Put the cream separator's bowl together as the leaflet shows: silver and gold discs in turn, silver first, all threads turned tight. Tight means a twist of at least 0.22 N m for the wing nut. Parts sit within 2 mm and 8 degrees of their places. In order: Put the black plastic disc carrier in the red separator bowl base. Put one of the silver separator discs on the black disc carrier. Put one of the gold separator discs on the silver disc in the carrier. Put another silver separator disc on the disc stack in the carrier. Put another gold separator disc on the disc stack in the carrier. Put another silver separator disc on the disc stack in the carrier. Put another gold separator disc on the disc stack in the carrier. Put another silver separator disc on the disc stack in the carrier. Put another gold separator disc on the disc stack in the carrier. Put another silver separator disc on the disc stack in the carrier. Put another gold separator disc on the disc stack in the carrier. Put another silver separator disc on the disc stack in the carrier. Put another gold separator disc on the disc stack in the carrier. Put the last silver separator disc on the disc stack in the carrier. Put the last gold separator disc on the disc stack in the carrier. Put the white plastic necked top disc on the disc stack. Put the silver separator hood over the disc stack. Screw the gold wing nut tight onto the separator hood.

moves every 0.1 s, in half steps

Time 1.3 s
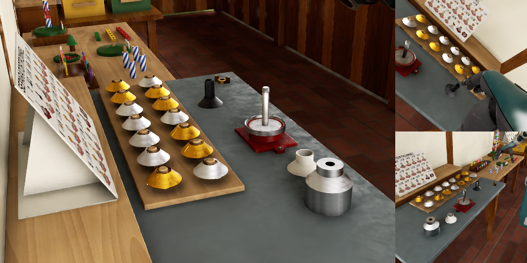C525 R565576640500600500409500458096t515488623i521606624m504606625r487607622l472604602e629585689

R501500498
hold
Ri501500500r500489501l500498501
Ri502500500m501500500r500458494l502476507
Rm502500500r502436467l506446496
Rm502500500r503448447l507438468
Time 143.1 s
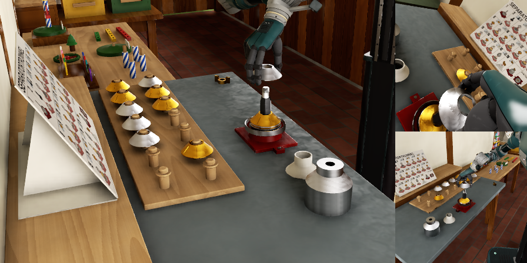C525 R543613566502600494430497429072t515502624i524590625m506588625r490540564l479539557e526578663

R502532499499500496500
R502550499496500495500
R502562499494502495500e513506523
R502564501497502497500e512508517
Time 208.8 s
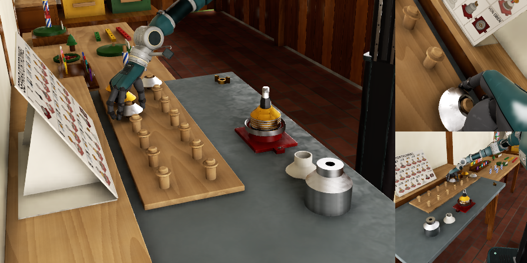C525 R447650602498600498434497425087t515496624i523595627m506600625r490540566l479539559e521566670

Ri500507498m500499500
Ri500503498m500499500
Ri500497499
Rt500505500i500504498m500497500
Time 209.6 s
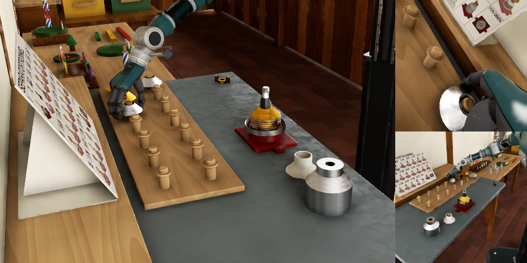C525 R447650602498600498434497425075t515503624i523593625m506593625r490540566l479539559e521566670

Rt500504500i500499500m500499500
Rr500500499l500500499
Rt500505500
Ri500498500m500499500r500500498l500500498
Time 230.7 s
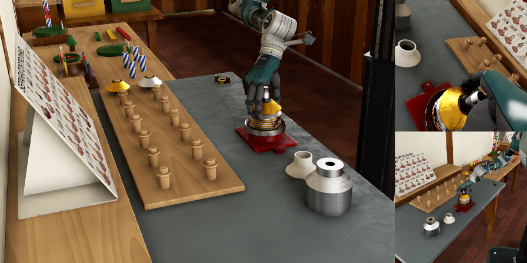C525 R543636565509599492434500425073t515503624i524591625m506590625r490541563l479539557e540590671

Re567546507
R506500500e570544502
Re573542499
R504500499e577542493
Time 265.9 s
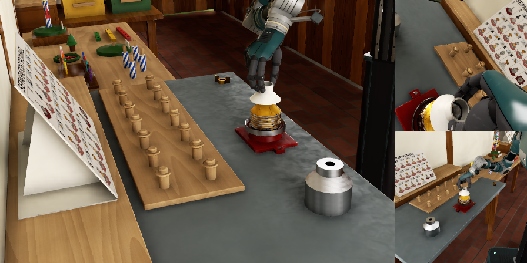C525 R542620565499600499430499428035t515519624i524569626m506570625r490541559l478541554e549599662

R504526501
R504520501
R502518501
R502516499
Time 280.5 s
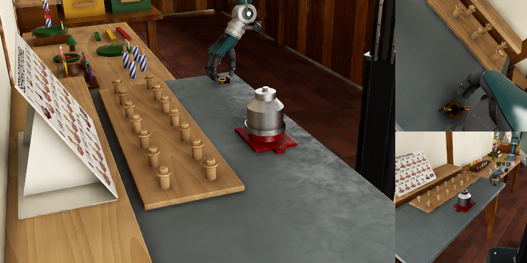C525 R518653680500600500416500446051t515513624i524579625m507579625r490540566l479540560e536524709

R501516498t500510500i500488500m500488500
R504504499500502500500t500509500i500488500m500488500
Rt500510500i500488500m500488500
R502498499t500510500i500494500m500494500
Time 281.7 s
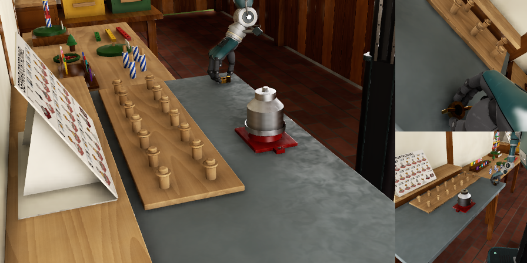C525 R518654680500600500414500449026t515524624i524564626m506565626r490540562l479540556e535525708

R505446484500492500500t500509498r500501497l500500498
R511430467500488500500
R513434440500484500500r500501497l500500498
R518452417500478500500
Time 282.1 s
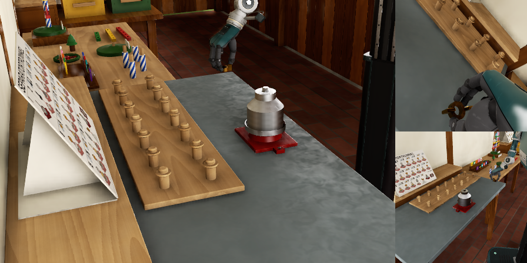C525 R520642675500600500418500443026t515524624i524564626m506565626r490541559l479540554e541514712

R519464404500478500500
R519470398500480500500m500495498r500501499l500501498
R520470395500482500500
R523470397500482500500
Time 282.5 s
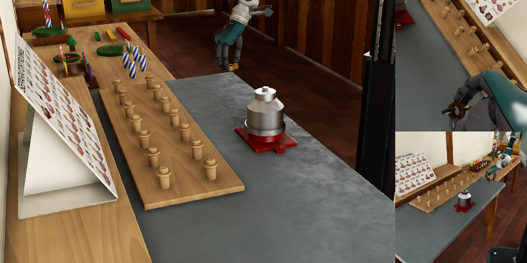C525 R524633652500600500429500430026t515524624i524564626m506565626r490542557l478541551e539513710

R521468397500482500500r499501499
R521468397498482501500
R521470399498482501500
R523470399500482500500
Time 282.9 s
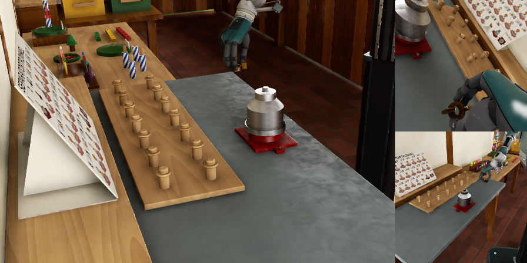C525 R529627633500600500437500422025t515524624i524564626m506565626r490543556l478542551e534518707

R523470397500482500500
R523470397500482500500
R521470399500482500500
R521468399500482500500
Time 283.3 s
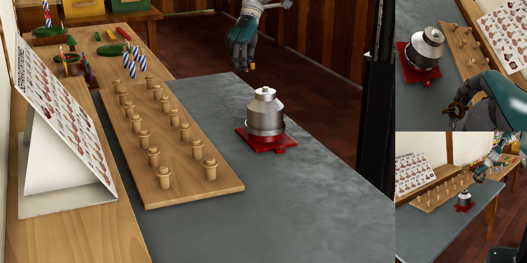C525 R533621611500600500448500414025t515524624i524564626m506565626r489543556l478542551e528532701

R523470399500482500500e467568447
R523474399498480501500e466562435
R523480397498482501500
R523488399500484500500
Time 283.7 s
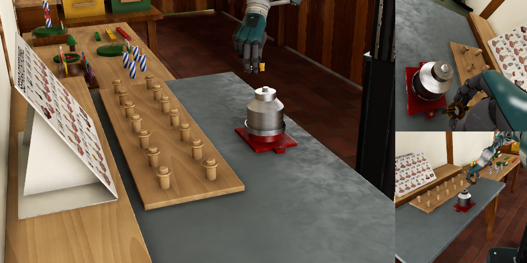C525 R538614587500600500463500407025t515524624i524564626m506565626r489543556l478542551e520547686

R522492401500486500500
R521496410500486500500
R517498434500488500500
R513500460498492501500
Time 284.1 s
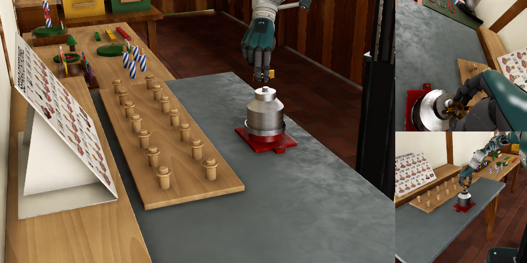C525 R542614568500600501473501404025t515524624i524564626m506565626r489543556l478542551e516558668

R507500483
hold
hold
R501508498498500501500
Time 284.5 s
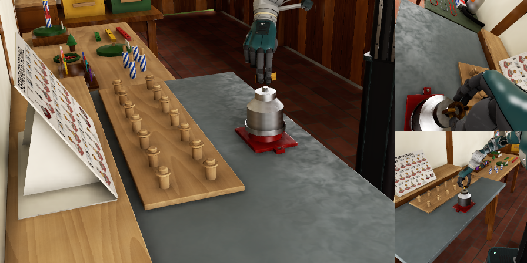C525 R543614566500600500474500403025t515524624i524564626m506565626r489543556l478542551e516559666

R502518493496500501500
R503520495
R504516499
R502508501
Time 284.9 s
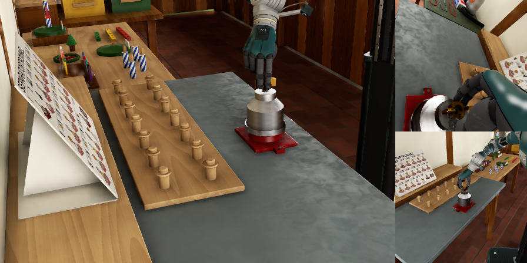C525 R543617565499600498474498403025t515524624i524564626m506565626r489543556l478542551e517561666

hold
R502500499
hold
hold
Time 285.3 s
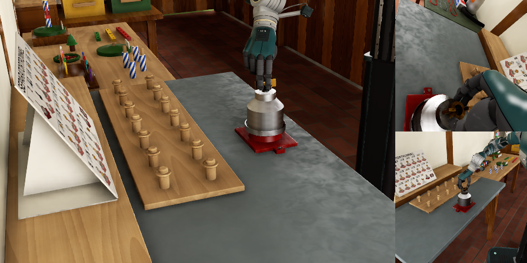C525 R543618565499600498474498403025t515524624i524564626m506565625r489543556l478542551e517561666

R502500499
R502502499500502500500
R502502499500516500500
R504500499501530502500
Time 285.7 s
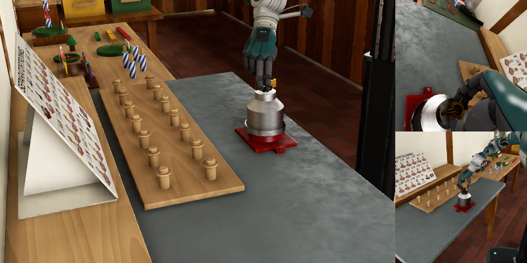C525 R543618565500600498470498405026t515523624i524564625m506564625r489543556l478542551e518562666

R504500499501536502500
R502500499498538501500
R502500499498538501500
R502500499501538502500
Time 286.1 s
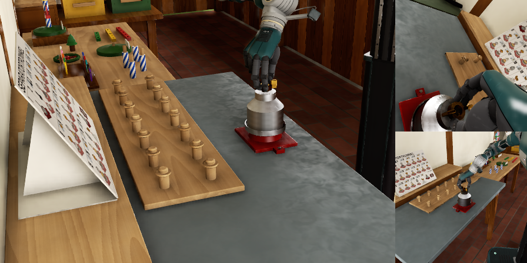C525 R543618565499600498445498417025t513523624i524563625m506564625r489543556l478542551e520569662

R502502499501536502500
R504502499500536500500t503509499
R504502499500538500500
R504502499500538500500
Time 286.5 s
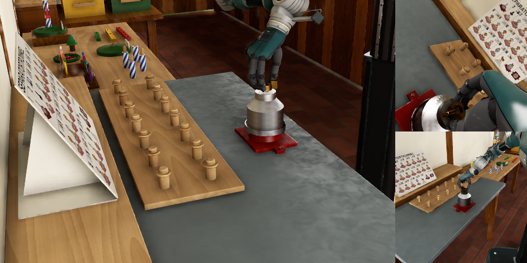C525 R542618565498600498424498435025t513523624i524563625m506564625r489543556l478542551e523575656

R504502501501536502500
R504502501501534502500
R504502499500522500500t504510498
hold
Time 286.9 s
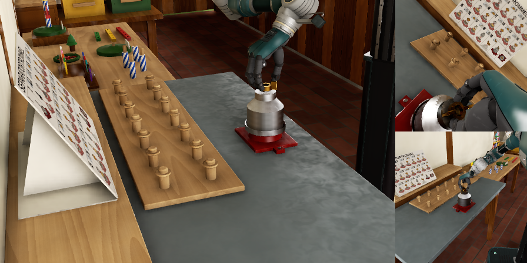C525 R542618565498600499411498455025t513523624i524563625m506564625r489543556l478542551e526580650

hold
R502502499t503507499i500498499m500497499
R497500497t501502500i500499500m500499500
R493488496t500499500i500501500m500501500
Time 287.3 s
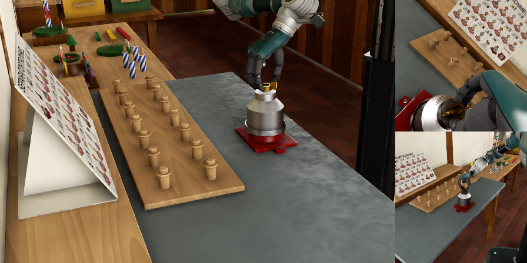C525 R542618565498600499411498455026t513522624i524563625m506564625r489543556l478542551e526580650

R492478494t500499500i500502500m500502500
R495482491t500500499i500503500m500503500
R503492489t500500499i500503500m500503500
R506500477t500496500i500509500m500508500r500498502l500499501
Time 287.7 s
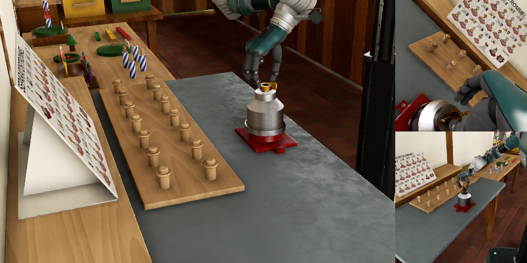C525 R541616563498600499411498455030t513520624i524565625m506566625r489543556l478542551e525580649

R504500465t501490500i500514500m500513500r500498506l501498506
R492498461t504487500i500515500m500514500r500500505l500499504e497496470
R479498467t505489500m500510500r500499503l500499503e494490479
R469500480t505493500i500505500r500500502l501499503e492488494
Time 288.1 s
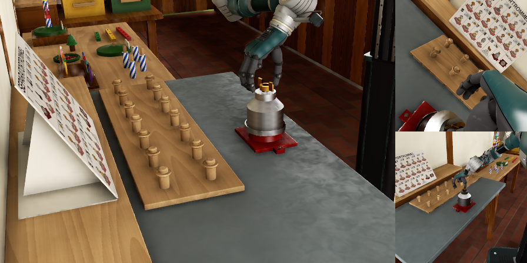C525 R539616556498600499411498454061t513505624i524581625m506581625r490541561l478540555e525579643

R464500492500500500500t504498500
R464500507t503502500r500500502l501499503
R467498516t501504500r500500502
R475500528t499505500r500500502l500500502
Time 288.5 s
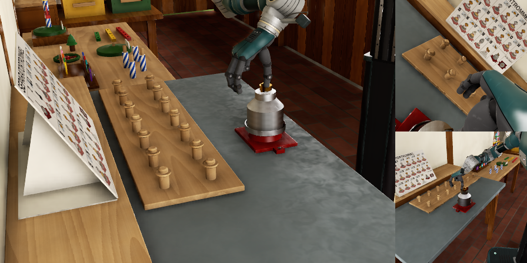C525 R531616556498600499411498455066t519502624i524583625m506583625r490541563l479538558e523577646

R486500536t497506500r500500502
R500500540t495506500
R512500540t494505500r500500501
R523500535t492505500
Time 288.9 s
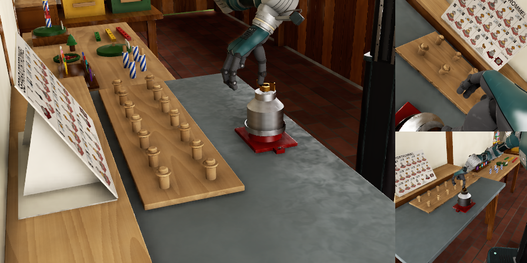C525 R530616563498600498411498455060t523508624i524583625m506583625r490541565l478539560e523575654

R532500528t489503500
R539502517t486499500
R544504507t484494500e506508486
R544504493t482489500
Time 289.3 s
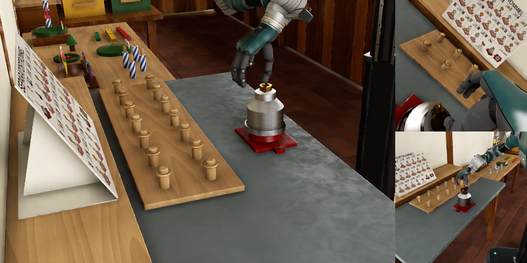C525 R536616566498600498410497456046t522522624i524583625m506583625r490541566l478539560e524577654

R538504482t482483500
R531504472t485479499
R521502466t490475499
R507502467t496472499
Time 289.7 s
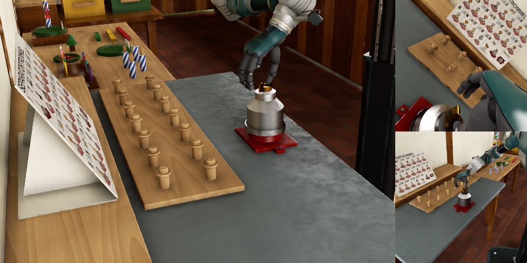C525 R540616560498600499411498455050t505518623i524583625m506583625r490541566l478539560e526580646

R493502469t502478499
R473500475t509501501
R464500484t510511502
R463498501t508512502
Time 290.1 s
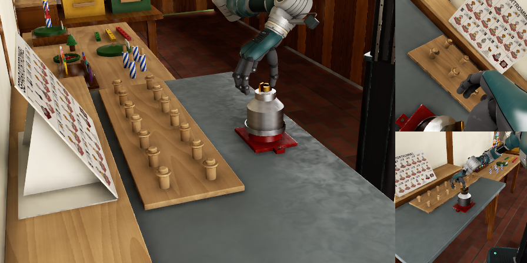C525 R536616555498600499411498454067t509500623i524583625m506583625r490541566l479539560e525579643

R467498514t504508501
R475500527t502506500e488482535
R481500535t500506500e487480540
R495500537t499506499
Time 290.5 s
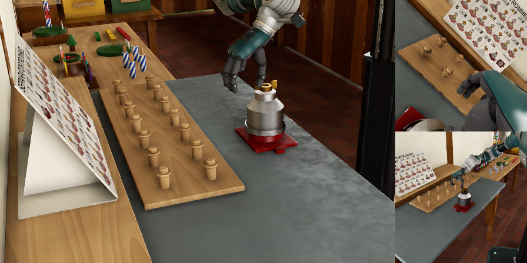C525 R529616559498600499411498455057t517511625i524583625m506583625r490541566l479539560e523576650

R508500539t498503499
R523500535t497501500
R533500527t496498500
R540500515t496496500
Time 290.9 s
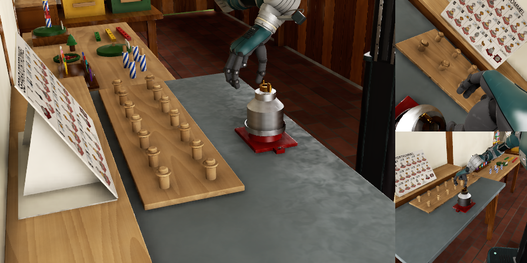C525 R532616567498600499411498455051t516516624i524583625m506583625r490541566l479539560e523575656

R542502502t497494500
R542502487t498493500
R536500474t500493500
R525500465t501494501
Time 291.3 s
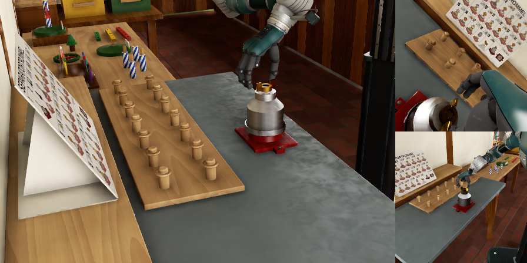C525 R540616565498600499411498455056t511512624i524583625m506583625r490541566l479539560e525579651

R511500461t503496501
R497498461t504498501e500498466
R485498465t505500500e496492474
R475500472t505502500
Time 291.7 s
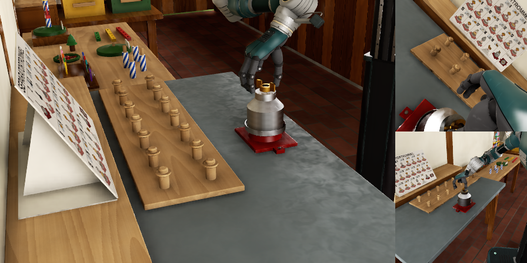C525 R540616557498600499411498454062t513506625i524583625m506583625r490541566l479539560e526580643

R466500485t504504500
R462498499t503505500
R464498511t502506500
R472500523t500507500
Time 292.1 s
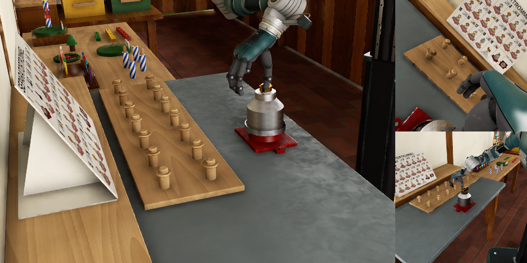C525 R532617556498600499411498454061t518507624i524583625m506583625r490541566l479539560e524578645

R478500532
R493498538t497506500
R506498540
R519500536t495501500
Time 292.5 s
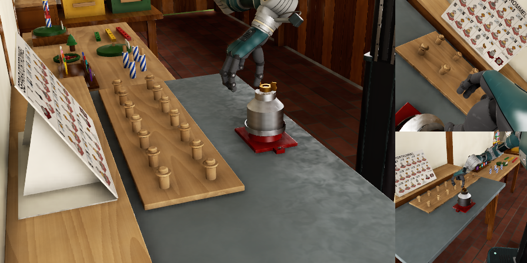C525 R529617563498600499411498455053t518515624i524583625m506583625r490541566l479539560e523576654

R530502529
R539502517t495497500e501502504
R544500505t497495500
R541500490t498494500
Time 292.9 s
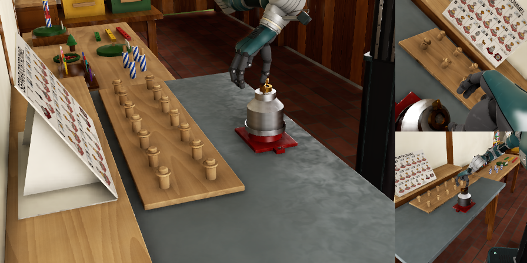C525 R536617567498600499411498455052t513516624i524583625m506583625r490541566l479539560e524577655

R539500478t500493500
R528500468t501494500
R515500462t503495500
R500500460
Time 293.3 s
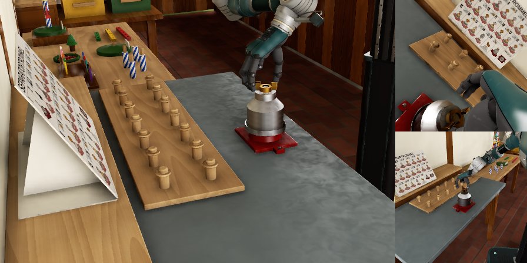C525 R541617562498600499411498454058t511510624i524583625m506583625r490541566l479539560e526581647

R489500464t505498500
R477498472t505500500
R467498481t504502500
R463498495t503504500
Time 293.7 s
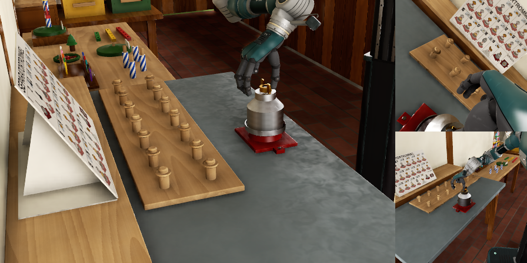C525 R537617555498600499411498454063t515505624i524583625m506583625r490541566l479539560e526580643

R462498507t502506500e486480521
R469500520t501506500
R476500530t499507500
R488500537t498506500
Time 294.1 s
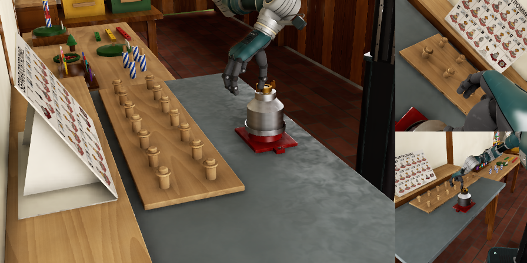C525 R529617558498600499411498454059t519509624i524583625m506583625r490541566l479539560e523577649

R502498539t497505500
R517500536t496502500
R528500531t495500500
R537502520t495498501
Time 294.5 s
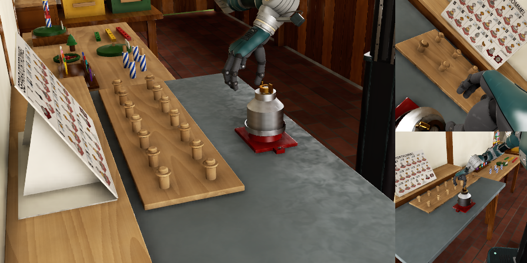C525 R530617565498600499411498455052t518516624i524583625m506583625r490541566l479539560e523576656

R540502509t496496501
R535500498t497494501
R527500492t499493500
Rt501494500
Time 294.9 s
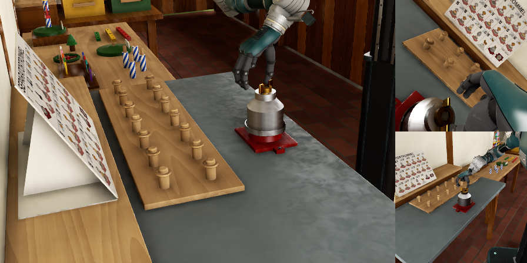C525 R537617567498600499411498455054t512514625i524583625m506583625r490541566l479539560e525579654

Rt502494499
Rt503496500
Rt504497500
R504498499
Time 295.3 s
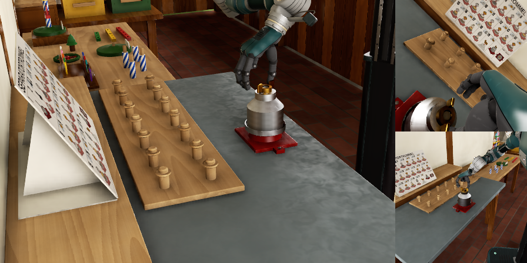C525 R538617566498600499411498454058t513510624i524583625m506583625r490541566l479539560e525579654

R505498496t504498500
R507496496
R508496493t503499500
R510496493e496496489
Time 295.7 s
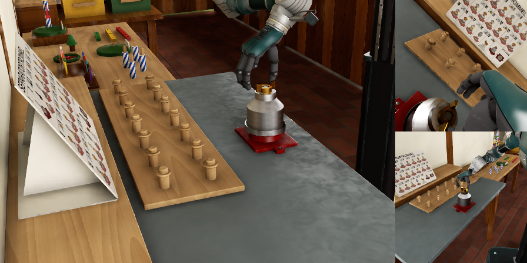C525 R539617565498600499411498454059t515509624i524583625m506583625r490541566l479539560e525579652

R510498493t503500500
R510498491
R510500491t503501500
R509500489
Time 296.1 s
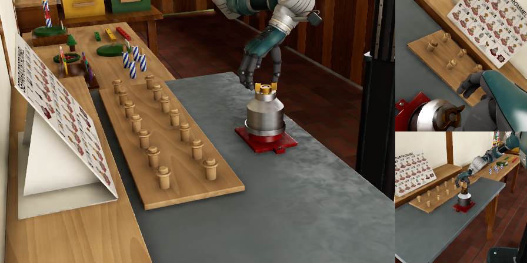C525 R540617564498600499411498454058t515509624i524583625m506583625r490541566l479539560e525579650

R507498489
R505498490t502501500
R505500488
R503500489
